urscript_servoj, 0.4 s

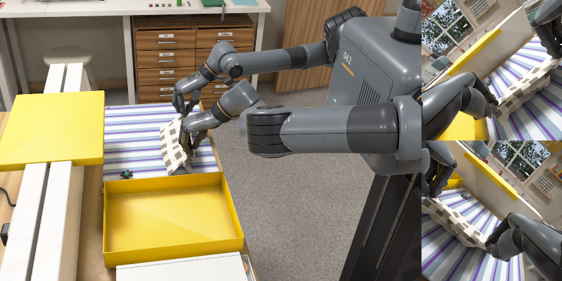R joints -33 50 13 123 48 -45 5, 431 -452 80, 13 1 -99, 99 8 13, 0, tips 15 40 123, 24 48 124, 6 50 124, -13 47 121. L joints 83 -7 -101 82 36 -81 118, 437 -266 80, 13 -2 -99, -99 7 -14, 0, tips 14 -39 124, 24 -49 125, 6 -50 125, -13 -47 121. Torso joints 700. Camera 598 738 834, -17 -79 -58, -98 18 4
servoj([-0.5720, 0.8809, 0.2322, 2.1497, 0.8425, -0.7829, 0.0914]) # right
rq_move(255) # right
set_thumb([0.015, 0.040, 0.123]) # right
set_index([0.024, 0.048, 0.124]) # right
set_middle([0.006, 0.050, 0.124]) # right
set_ring([-0.013, 0.047, 0.121]) # right
servoj([1.4530, -0.1139, -1.7666, 1.4302, 0.6235, -1.4133, 2.0576]) # left
rq_move(255) # left
set_thumb([0.014, -0.039, 0.124]) # left
set_index([0.024, -0.049, 0.125]) # left
set_middle([0.006, -0.050, 0.125]) # left
set_ring([-0.013, -0.047, 0.121]) # left
set_torso([0.700])

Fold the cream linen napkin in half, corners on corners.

servoj([-0.7216, 0.7780, 0.2223, 2.1564, 0.8399, -0.5885, -0.0407]) # right
set_thumb([0.023, 0.080, 0.099]) # right
set_index([0.022, 0.023, 0.110]) # right
set_middle([0.006, 0.036, 0.117]) # right
set_ring([-0.012, 0.047, 0.120]) # right
servoj([1.2330, -0.1865, -1.8032, 1.3889, 0.3711, -1.5293, 2.0695]) # left
set_thumb([0.024, -0.083, 0.098]) # left
set_index([0.022, -0.024, 0.111]) # left
set_middle([0.006, -0.035, 0.117]) # left
set_ring([-0.012, -0.047, 0.121]) # left
